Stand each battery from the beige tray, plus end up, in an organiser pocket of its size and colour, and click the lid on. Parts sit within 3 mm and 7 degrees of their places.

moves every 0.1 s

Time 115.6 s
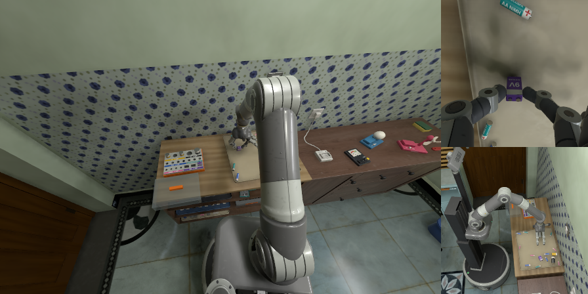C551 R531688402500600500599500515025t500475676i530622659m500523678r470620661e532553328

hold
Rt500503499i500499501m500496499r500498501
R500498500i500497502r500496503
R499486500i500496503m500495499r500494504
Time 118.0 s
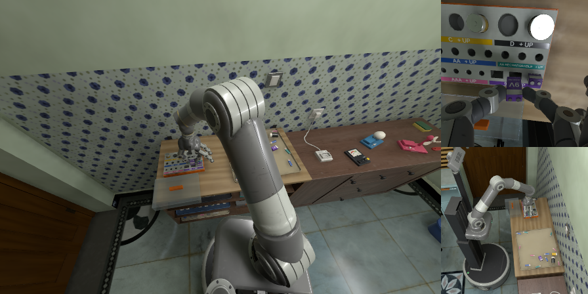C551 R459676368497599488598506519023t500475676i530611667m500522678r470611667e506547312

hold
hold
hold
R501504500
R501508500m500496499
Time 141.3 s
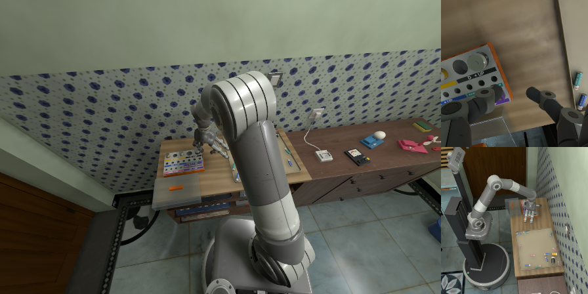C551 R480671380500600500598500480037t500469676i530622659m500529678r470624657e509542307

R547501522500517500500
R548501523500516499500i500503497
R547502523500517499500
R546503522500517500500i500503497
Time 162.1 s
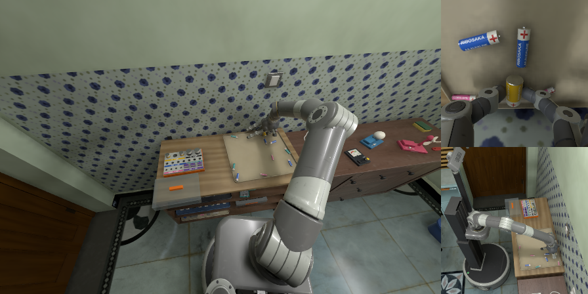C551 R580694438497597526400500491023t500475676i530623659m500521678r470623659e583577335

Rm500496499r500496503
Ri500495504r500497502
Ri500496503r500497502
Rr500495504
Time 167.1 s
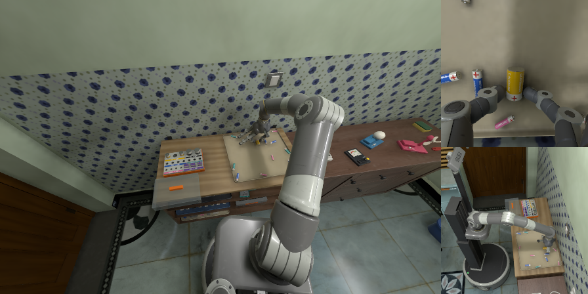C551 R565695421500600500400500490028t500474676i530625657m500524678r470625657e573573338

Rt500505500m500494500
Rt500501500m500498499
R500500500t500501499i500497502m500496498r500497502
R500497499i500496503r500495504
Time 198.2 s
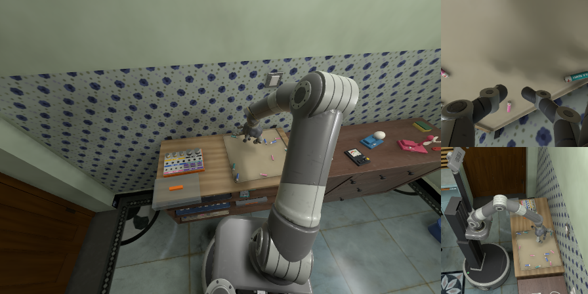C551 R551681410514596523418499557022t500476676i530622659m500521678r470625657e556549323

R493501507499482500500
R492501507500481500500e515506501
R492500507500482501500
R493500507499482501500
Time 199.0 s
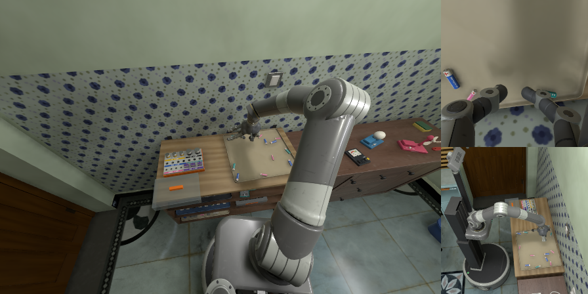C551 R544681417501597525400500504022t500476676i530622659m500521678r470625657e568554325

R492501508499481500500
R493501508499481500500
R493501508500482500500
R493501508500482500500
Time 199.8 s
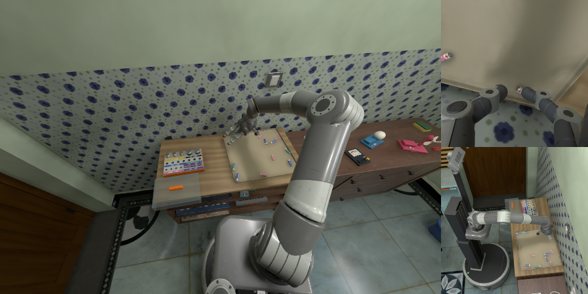C551 R538683423489597520411500454022t500476676i530622659m500521678r470625657e576565330

hold
hold
R497500503500492500500
R493500507500484500500
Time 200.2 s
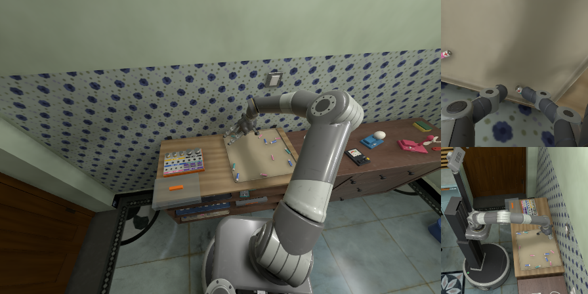C551 R537682424488597520414500450022t500476676i530622659m500521678r470625657e577566331

R492501509499481500500
R493501509499481500500
R492501508500482500500
R492501508500482499500
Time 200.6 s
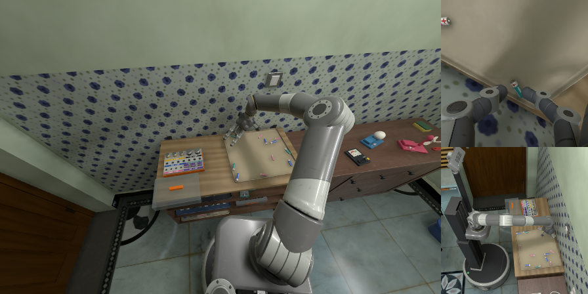C551 R534683428484598515432499427022t500476676i530622659m500521678r470625657e578572335

R492501508500483499500
R493502508500484500500
R496506505500488500500
R497510503500493500500
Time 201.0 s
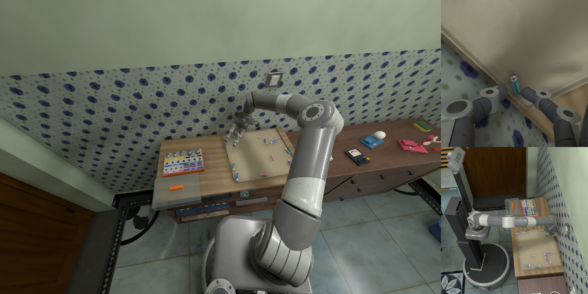C551 R531684431481598510451500413022t500476676i530622659m500521678r470625657e577578339

R498508501
hold
hold
hold
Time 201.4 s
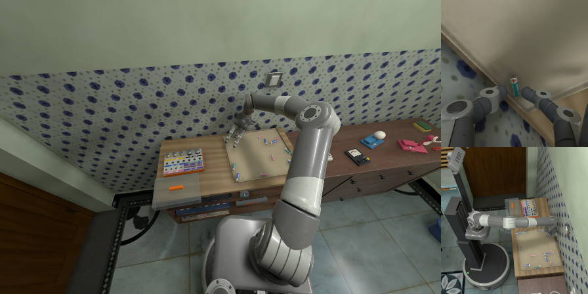C551 R530686431481598510453499412022t500476676i530622659m500521678r470625657e577580340

R500508500
R500515501
R500515501
R500511500
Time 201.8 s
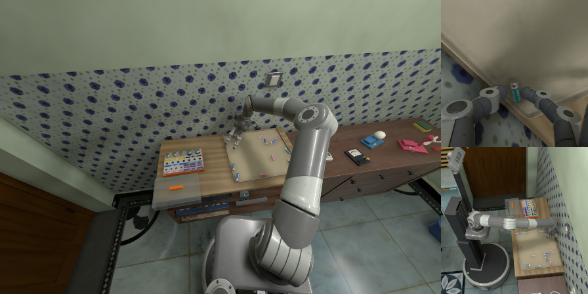C551 R530691431481598509453499412022t500476676i530622659m500521678r470625657e577583341

R500508499
R500507500
R500505500
hold
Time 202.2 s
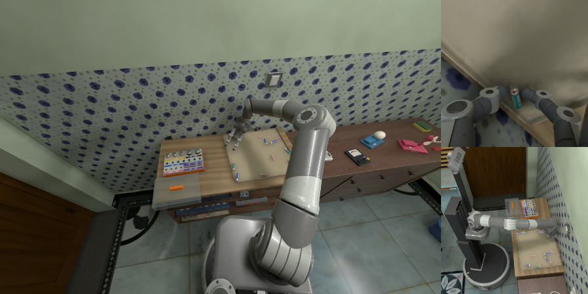C551 R530694431481598510452499412021t500477676i530622659m500521678r470625657e577584342

hold
Rt500505500i500502498m500496500
hold
Rt500505500m500496500
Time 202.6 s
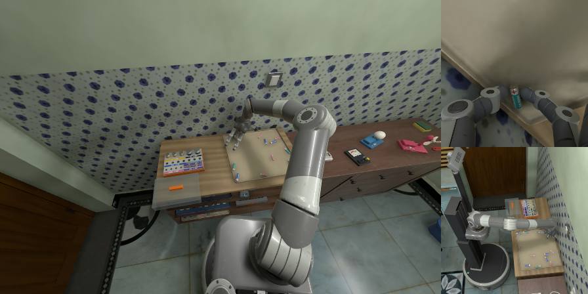C551 R530694431481598510453500412017t500478676i530622660m500519678r470625657e577584342

Rt500506499m500495500
R499500500500500500500t500506499
Rt500506500m500495500
R500500500t500502500m500499500
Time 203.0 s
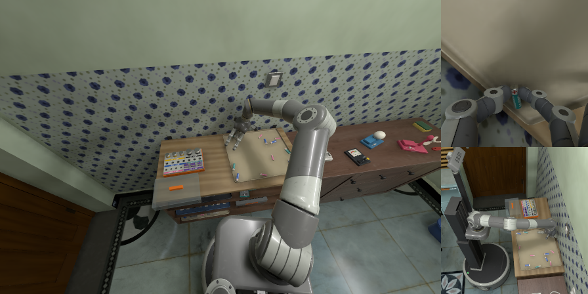C551 R530694431481598510452500412008t500483676i530621660m500515678r470625657e577584342

Rt500501499i500502498m500496498r500498502
Ri500499500r500494505
Rt500503499i500499501m500494498r500493506
Ri500499500m500496499r500493506
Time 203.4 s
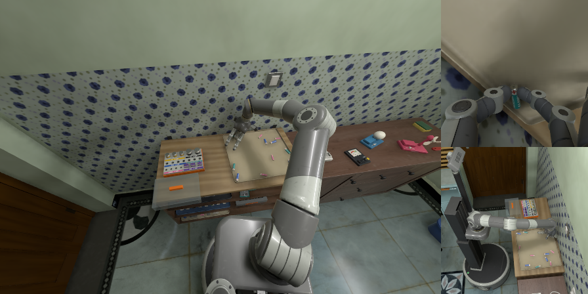C551 R530694431481598510453500412007t500483676i530618663m500514678r470620661e577584342

Ri500501499r500494504
hold
R501500499i500496503r500497502
R508500495500501500500
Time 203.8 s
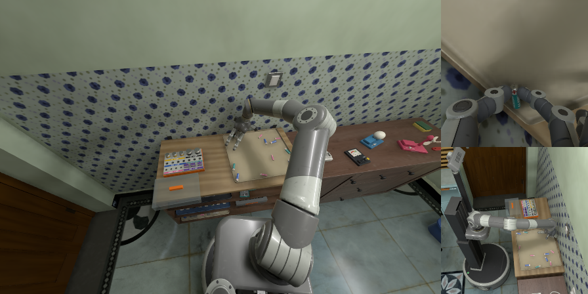C551 R530694431481598510453500412007t500484676i530618662m500514678r470614665e577584341

R515500490500504500500e513495492
R516500490500509500500
R511500492500513500500
R507500494500515500500
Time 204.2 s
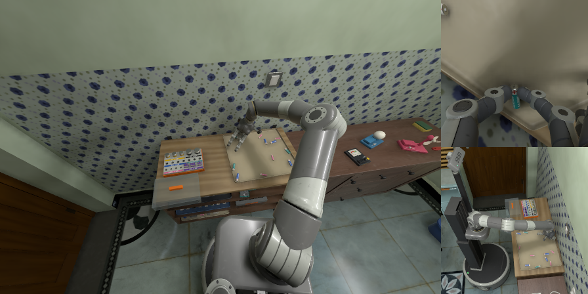C551 R536694427483598512442500419007t500484676i530614665m500514678r470613666e581580338

R507500494500516500500
R508500494500516500500
R507500495499515500500
R505500497499511500500
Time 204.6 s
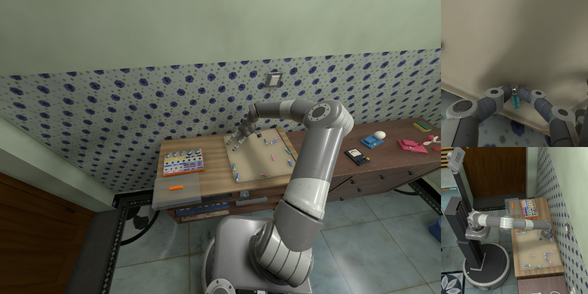C551 R539694425486598516424500435007t500484676i530614665m500514678r470613666e581575336

R503500498500507500500
R502500498
R501500499500501500500
hold
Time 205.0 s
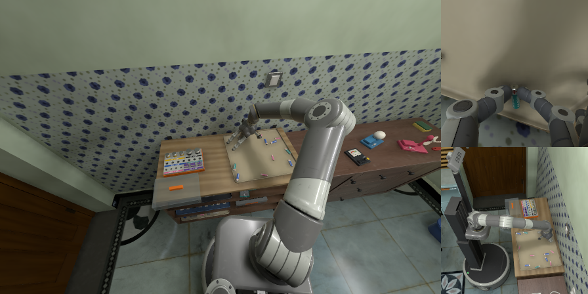C551 R540694424487598517420500440007t500484676i530614665m500514678r470613666e580574335

hold
hold
Rt500501499m500498499
Rt500501500m500499500
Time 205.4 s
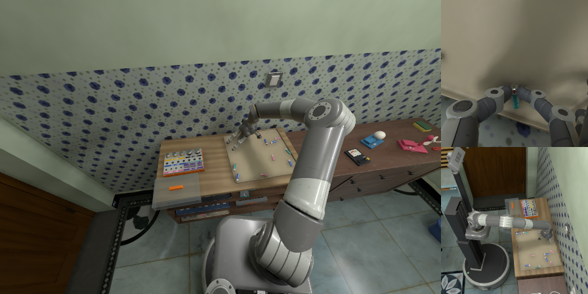C551 R540694424487598517420499440007t500484676i530614665m500514678r470613666e580574335

Rt500498500m500502500
Rt500497500m500503500
Rt500495500m500504500
Rt500494500i500503498m500506500r500503498
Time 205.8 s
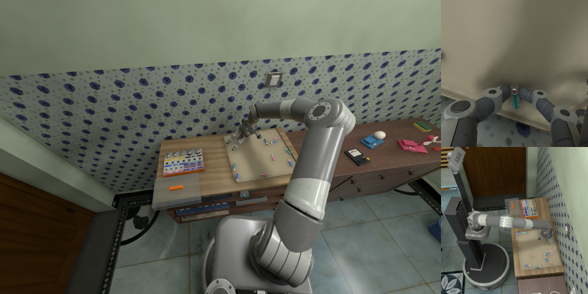C551 R540694424487598517420499440012t500481676i530614665m500517678r470613666e580574335

Rt500495500i500506495r500507495
Rt500496500i500508494r500509493
Rt500498500i500507494r500507494
Rr500505496
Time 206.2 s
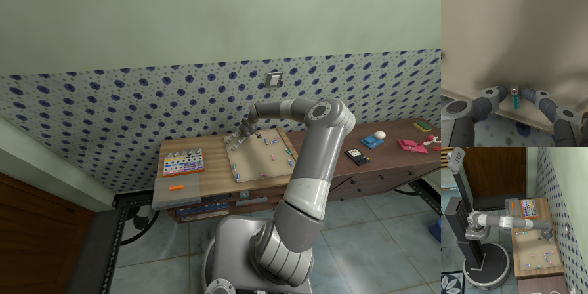C551 R540694424487598517420500440022t500476676i530623659m500522678r470622659e580574335

R500495500
R500485499
R498479489500504498500i500501499
R494480473499509497500
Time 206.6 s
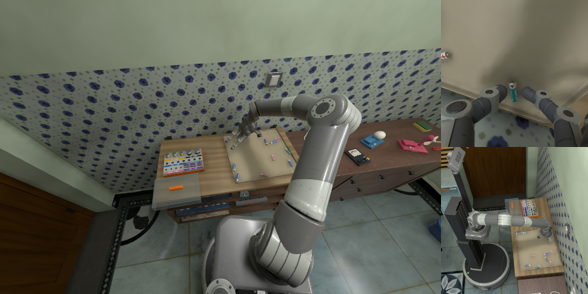C551 R539688421489598517417501444022t500476676i530624657m500522678r470624657e579569332

R490484460498513496500t500501500m500498500
R490488454497516496500t500505499i500498502m500493498r500499501
R490492453497516496500t500501500i500501500m500498500r500500499e479467479
R490493454497516495500t500505499i500498502m500494498r500499501e478471481
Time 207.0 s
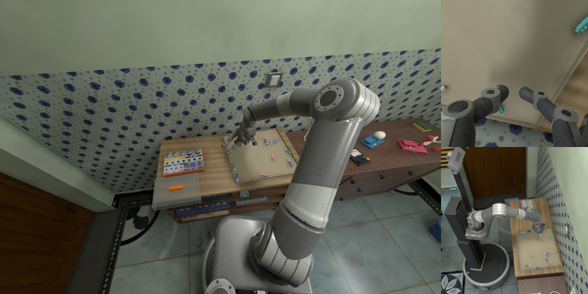C551 R536683401499599516407505465016t500479676i530625657m500518677r470622659e571553323

R491495454496516496500t500502500i500501499m500500501r500501499e477474481
R490496454496516496500t500503499i500499500m500497499r500502498e477478482
R490497454496517496500t500499500i500502498m500502501r500503497
R490498454496517497500t500500501i500504496r500503497
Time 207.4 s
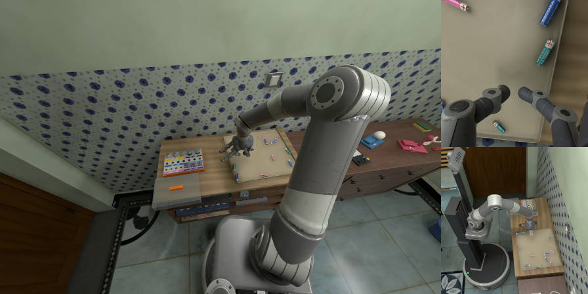C551 R531681380508599510401509489013t500481675i530620661m500516677r470622660e560542314

R490500454495516497500i500505496r500504496
R491501455495516497500
R491502456495516497500
R491502458495515498500i500501499r500503497
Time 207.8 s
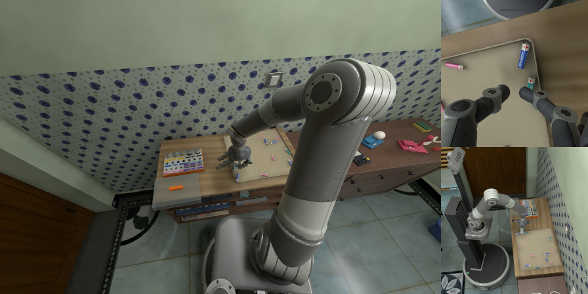C551 R528682360514599502402514513014t500480676i530625657m500518678r470621660e553537308

R493504467496512498500
R497509480497507499500
R498510491498503500500r500503497
hold
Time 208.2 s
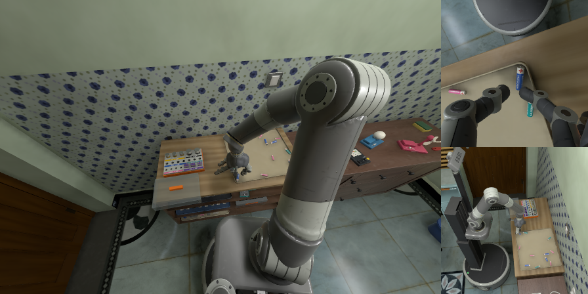C551 R526685352515599497404515522014t500480676i530625657m500518678r470620661e550536307

R500501500
R500500500r500503497
hold
Rr500503497
R500501500r500503497
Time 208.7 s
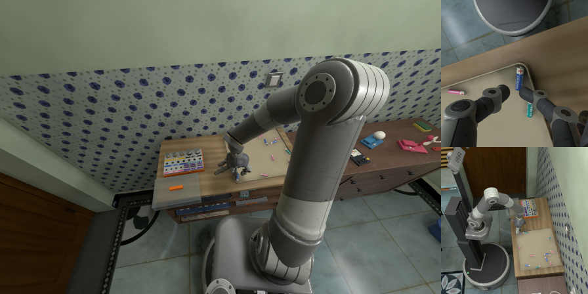C551 R526685352515599497404515522014t500480676i530625657m500518678r470618663e550537308

R501507499r500503497
R501513499r500503497
R501514499
R500510499r500505496
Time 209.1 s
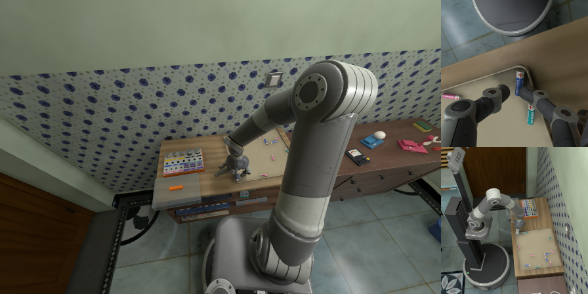C551 R526690352515599496404515522014t500480676i530625657m500518678r470616665e550539311

R500508499
R500506500r500506495
R500503500r500505496
R501501500r500504496
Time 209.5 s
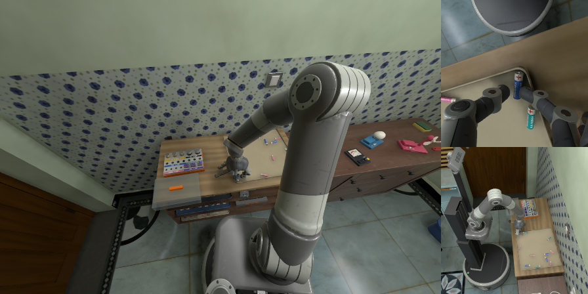C551 R526692352515599497404515522014t500480676i530625657m500518678r470622660e549540313

R505500498
R510500497
R512500497
R511500498r500501499
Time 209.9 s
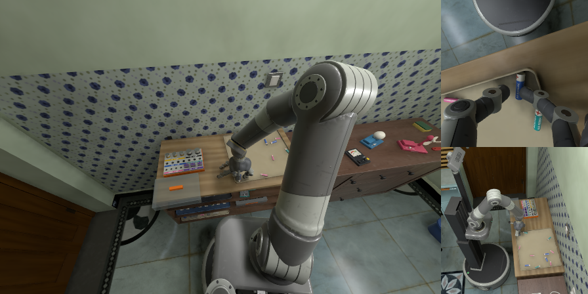C551 R530692351515599497404515522015t500480676i530625657m500518678r470624657e551539312

R507498499
R503496499m500498500
R501492499
R500488500m500499500
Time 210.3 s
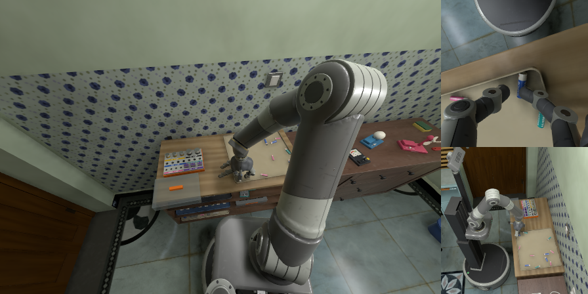C551 R532690350515599497404515522014t500480676i530625657m500518678r470625657e551538310

R500485500
R500486500
R500491500
hold
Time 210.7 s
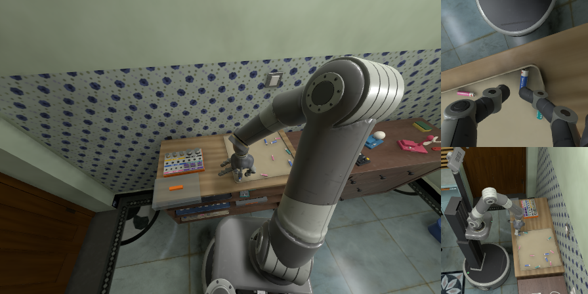C551 R532684351515599497404515522014t500480676i530625657m500517678r470625657e551535305

hold
hold
hold
R500492505501499500500
R501485511502496501500
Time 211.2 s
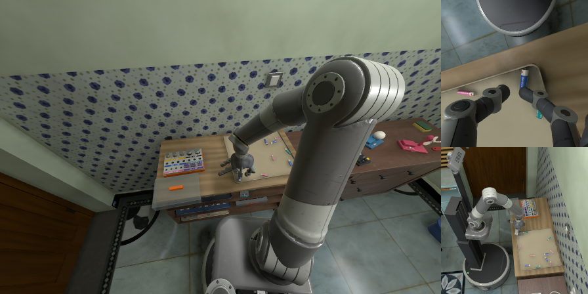C551 R532684351515599497404515521014t500480676i530625657m500517678r470625657e551535304

R503486520504492502500
R503491527505488502500
R503496530505488502500e511503503
R503498528505489503500
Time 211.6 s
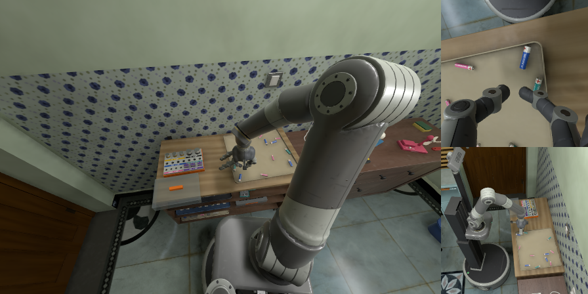C551 R533679362512599506401511507014t500480676i530625657m500517678r470625657e554534302

R503499520504491503500
R502500513503494501500
hold
R500501502
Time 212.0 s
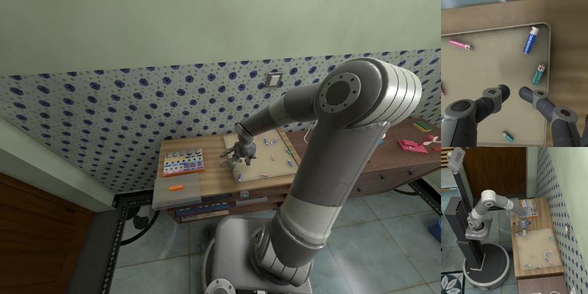C551 R533679369509599511400509498014t500480676i530625657m500517678r470625657e557535304

hold
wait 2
Rt500490504m500510504
Rt500466508m500533507
Rt500442504m500549506
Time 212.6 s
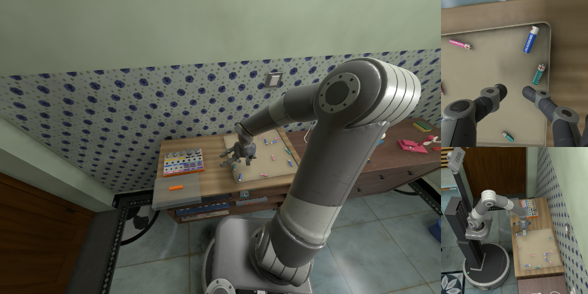C551 R533679369509599511400509498036t500470680i530625657m500529682r470625657e557535304

Rt500441497m500550499
Rt500456492m500538494
Rt500477494m500527493
Rt500489496
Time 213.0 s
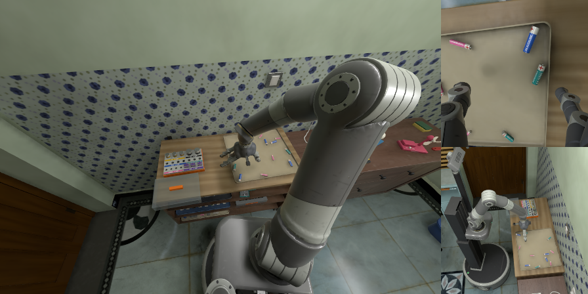C551 R533679369509599511400509498147t500413678i530625657m500583681r470625657e557535304

Rt500493497
R500499500t500501498m500498499
R500497500t500510499m500488500
R500494500500500501500
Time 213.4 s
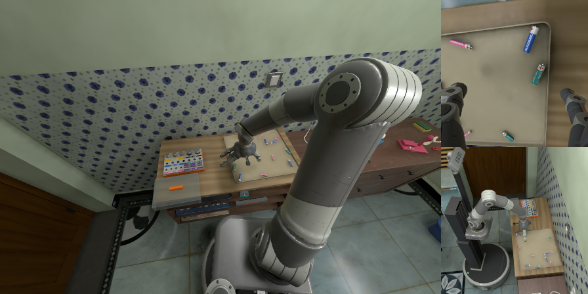C551 R533678369509599511400509498148t500413677i530625657m500584679r470625657e557535303

R500493501500499501500t500510499m500490499
R501494503t500508499m500490499
R501496506501498500500t500507499m500490499
R501498509502497501500t500507500m500489500
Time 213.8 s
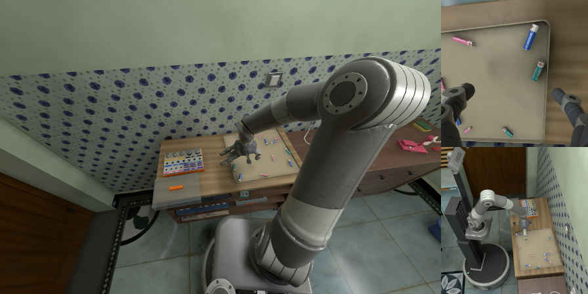C551 R534676370508599512400508496123t500424676i530625657m500570678r470625657e557535302

R501499510502496501500t500507500m500488500
R502500510502496501500t500507500m500487500
R501501510502495502500t500508500m500488500
R501501511502495502500t500509500m500488500
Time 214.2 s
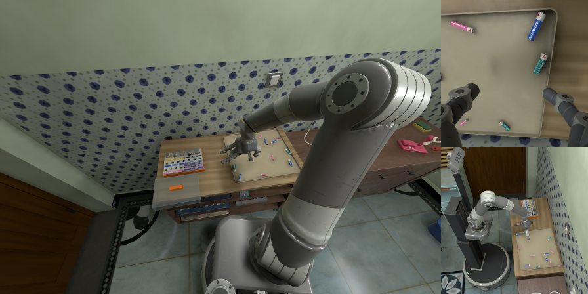C551 R534676375505599515401506490100t500432676i530625657m500555678r470625657e560536303

R502501512502496501500t500509500m500488495
R502501512502496501500t500509500m500488490
R501501511502495502500t500510500m500487483
R501500511502495502500t500510500m500488487
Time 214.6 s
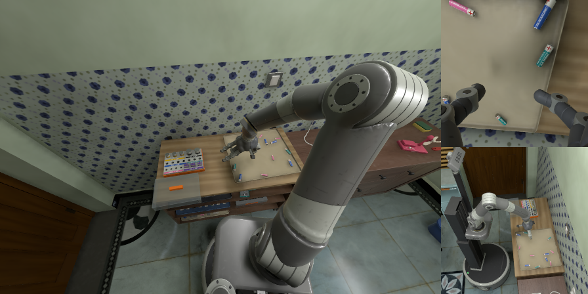C551 R534676380501598518402504483073t500442676i530625657m500538667r470625657e563537305

R502500511502496502500t500510500m500489493
R502501512502496502500t500511493m500490498
R501502512502495502500t500512488m500487499
R502501512502495501500t500512484m500493500
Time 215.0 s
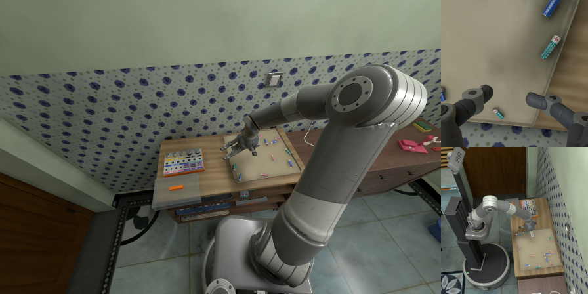C551 R535677386497598521403502476045t500456671i530625657m500525660r470625657e566540307

R502501511502496501500t500512487m500495500
R501501511502496502500t500509493m500496500
R501502512501496502500t500507497m500497500
R502502512501496502500t500505500
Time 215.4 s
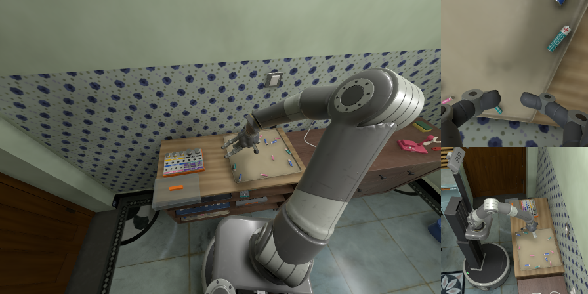C551 R536677390494597523404501471028t500468657i530625657m500519660r470625657e570542310

R502502512502495502500t500505501
R501502511502495502500t500507501
R502502511502496502500t500506500
R502502512502496502500t500506500
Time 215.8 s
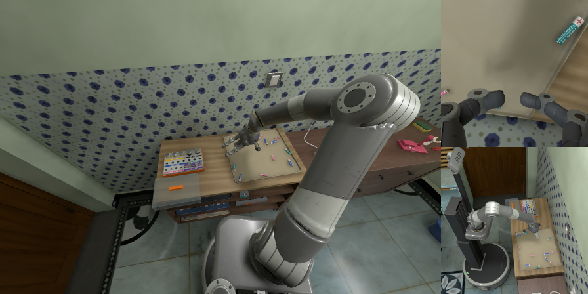C551 R536678396489596524407499463020t500475658i530625657m500518660r470625657e575546312

R501503512502495502500t500500499m500499500
R501503512501495502500t500501499i500498502m500496499r500498502
R502503512501496502500t500503500i500500499m500500499r500500501
R502503512502496503500t500502500i500499500m500498499r500499501
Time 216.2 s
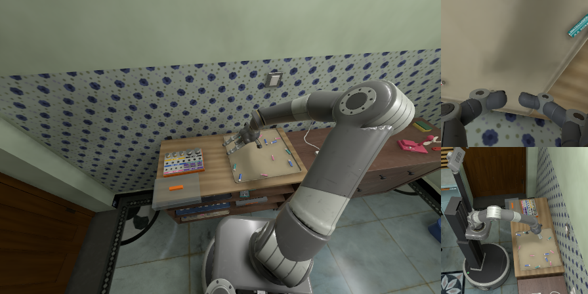C551 R537679401485596525410497457015t500477658i530624658m500516659r470624657e580551315

R502503512502495503500t500502500i500501499m500502500r500500499
R502503512501495502500t500501500i500503497m500502501r500501499
R501504512501496502500i500503497r500505496
R501504512502496502500i500505496r500505496
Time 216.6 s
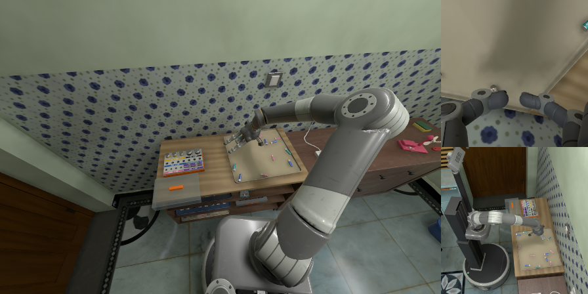C551 R537681406480595525413495451015t500479658i530621660m500518660r470621660e585556317

R502504512502496502500r500502498
R503504512501496502500i500505496
R502504512501495502500
R501504512501495503500r500502498
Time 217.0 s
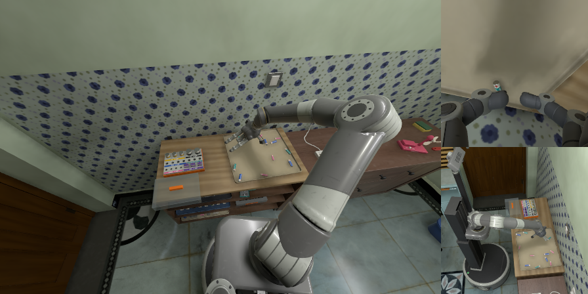C551 R538683412475593525417493444015t500479658i530624658m500518660r470623659e590563320

R501504512501496503500
R502504512501496502500
R501504513501496502500
R501504513501496502500
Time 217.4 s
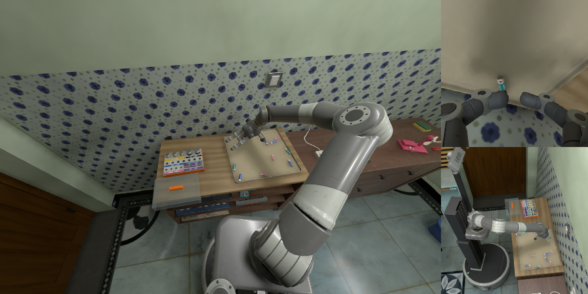C551 R538684418469592525422490439015t500479658i530625657m500518660r470623659e594570323

R502504512501496502500
R502504510501496502500
R502504509501496502500
R501504509501497502500
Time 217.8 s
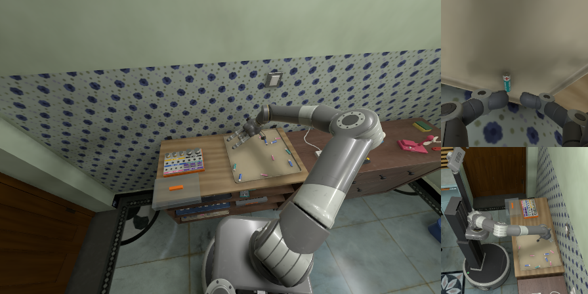C551 R539686422465591523426489434015t500479658i530625657m500518660r470623659e597577326

R500504508501498502500
R500505505
R501505503500499500500
R500506501500499500500
